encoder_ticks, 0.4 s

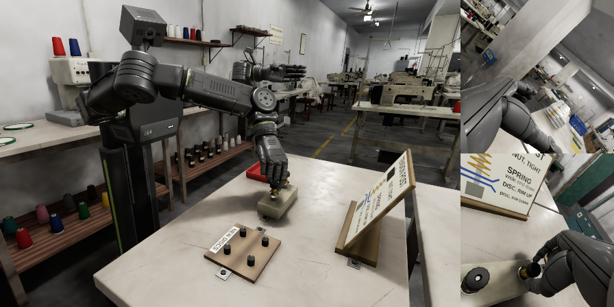R joints 113 14 -124 69 -97 76 -82, 659 -135 78, 0 0 -100, 72 -69 0, 16, tips 9 19 104, 14 58 105, 5 37 54, -8 35 48, -18 35 43. L joints 94 58 -72 128 17 -78 164, 572 191 338, 85 -52 0, -52 -85 -2, 81, tips 13 10 103, 18 -89 104, 3 -90 105, -11 -90 102, -24 -88 86. Torso joints 620. Base. Camera 841 -642 348, -49 80 -34, 85 52 0
3330,2203,642,2835,949,2914,1118,16,9,19,104,14,58,105,5,37,54,-8,35,48,-18,35,43,3115,2707,1231,3500,2247,1164,3911,81,13,10,103,18,-89,104,3,-90,105,-11,-90,102,-24,-88,86,620,0,0,2048

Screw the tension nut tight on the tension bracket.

3338,2346,671,2959,921,2664,732,20,12,17,105,13,61,105,5,37,61,-8,34,53,-17,33,48,3114,2707,1231,3499,2247,1164,3911,81,13,10,103,18,-89,104,3,-90,105,-11,-90,102,-24,-88,86,619,0,0,2048
